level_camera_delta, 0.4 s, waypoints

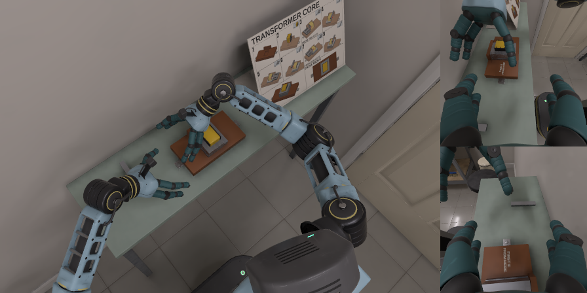R -64 953 470, -58 69 -43, -59 0 81, 112, tips 19 -66 131, 19 66 131, -19 66 131, -19 -66 131. L -83 931 361, 56 64 52, 68 0 -73, 112, tips 19 66 131, 19 -66 131, -19 -66 131, -19 67 131. Base. Camera 1075, 6 90 43, 100 -7 0

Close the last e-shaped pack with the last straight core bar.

R399521455503499497500i500500500m500500500r500501500 L452469416500498500500t500500500i500500500m500500500r500501499 B500500500
